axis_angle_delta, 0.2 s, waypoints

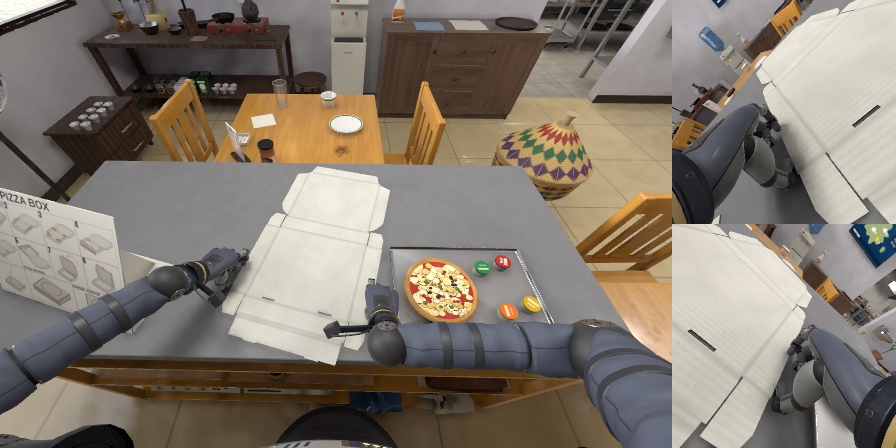R 411 -75 3, 17 -1 -98, 98 -5 17, 29, tips 13 16 107, 16 77 107, 6 43 74, -10 40 66, -21 39 60. L 494 288 3, 17 -7 -98, -91 38 -18, 29, tips 14 -16 107, 16 -77 107, 6 -44 74, -10 -40 66, -21 -39 59. Base. Camera 126 3 678, 64 2 -77, 4 -100 0

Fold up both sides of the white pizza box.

right position: -2.0 -0.4 0.1; rotation: 0.00 0.00 1.00 2.0; gripper: 2.8; thumb: 0.8 0.0 -0.1; index: 0.0 0.0 0.0; middle: 0.0 0.0 0.0; ring: 0.0 0.0 0.0; little: 0.0 0.0 0.0
left position: -3.6 -0.6 0.0; rotation: 0.00 0.00 1.00 2.5; gripper: 3.0; thumb: 0.7 0.1 0.0; index: 0.1 0.0 0.0; middle: 0.0 0.0 0.0; ring: 0.0 0.0 -0.1; little: 0.0 0.0 -0.1
base: 0.0 0.0 0.0
